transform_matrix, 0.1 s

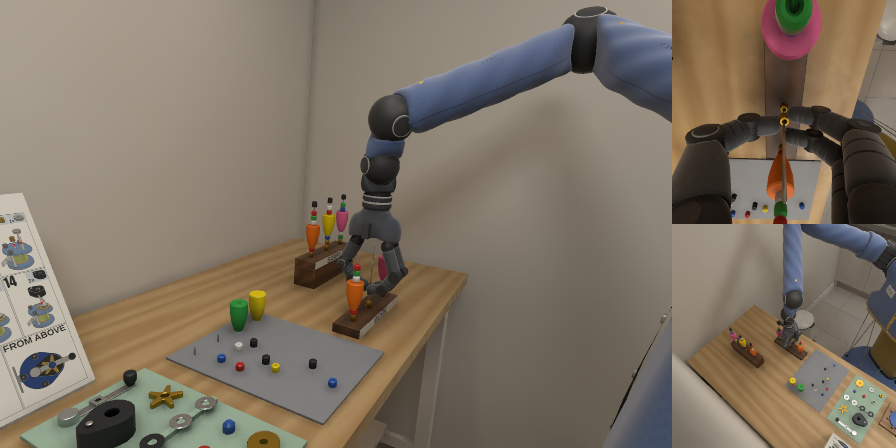R 717 -99 58, -1 0 -100, -88 -48 1, 4, tips 0 -15 159, 15 13 161, -15 11 160. Base. Camera 44 453 393, 81 -55 -22, -54 -84 7
matrix: 0.478 -0.878 -0.007 0.717 -0.879 -0.478 -0.001 -0.099 -0.002 0.007 -1.000 0.058; gripper: 0.004; thumb: 0.000 -0.015 0.159; index: 0.015 0.013 0.161; middle: -0.015 0.011 0.160
base: 0.000 0.000 0.000

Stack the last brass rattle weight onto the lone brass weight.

matrix: 0.477 -0.879 -0.006 0.717 -0.879 -0.477 -0.001 -0.099 -0.002 0.006 -1.000 0.058; gripper: 0.007; thumb: 0.000 -0.016 0.159; index: 0.015 0.014 0.161; middle: -0.015 0.013 0.160
